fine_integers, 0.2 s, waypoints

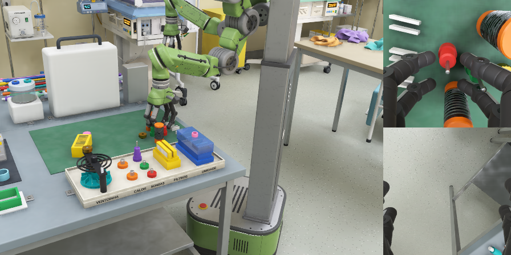R 443 -194 117, 0 0 -100, 1 100 0, 126, tips 18 -74 147, 18 74 147, -18 74 147, -18 -74 147. L 226 453 30, 0 0 -100, 47 88 0, 27, tips 18 22 146, 18 -21 146, -18 -21 147, -18 21 146. Base. Camera -294 1670 650, 28 -86 -43, -94 -33 3
44277,-19383,11739,-129,-31375,-3,12610,1842,-7385,14667,1842,7366,14673,-1842,7366,14673,-1842,-7366,14673,22575,45261,3021,7663,30431,-28,2702,1806,2183,14649,1842,-2119,14644,-1842,-2127,14665,-1842,2098,14636,0,0,0

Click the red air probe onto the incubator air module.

44284,-19404,11724,-129,-31376,20,12610,1842,-7381,14668,1842,7362,14674,-1842,7362,14675,-1842,-7362,14675,22555,45250,3064,7667,30429,1,2567,1804,1937,14648,1842,-1874,14642,-1842,-1888,14667,-1842,1908,14637,-5,-24,-3
